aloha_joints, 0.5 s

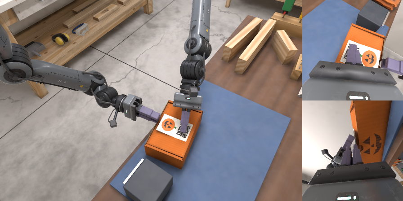R joints -9 3 -74 55 58 25 -61, 281 56 906, 91 40 -9, -8 -3 -100, 9. L joints 12 43 -66 93 -7 -9 -148, 381 97 903, 44 -61 -66, -82 -58 0, 0. Torso joints 741. Base. Camera 652 -239 1596, -50 38 -78, 65 75 -5
[0.203, 0.759, -1.152, 1.624, -0.118, -0.163, -2.588, 0.00, -0.159, 0.054, -1.288, 0.960, 1.018, 0.440, -1.071, 0.09, 0.741, 0.000, 0.000, 0.000]

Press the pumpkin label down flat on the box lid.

[0.132, 0.757, -1.186, 1.683, -0.036, -0.218, -2.638, 0.00, -0.141, 0.425, -1.481, 1.433, 1.021, 0.187, -1.212, 0.52, 0.740, 0.000, 0.000, 0.000]
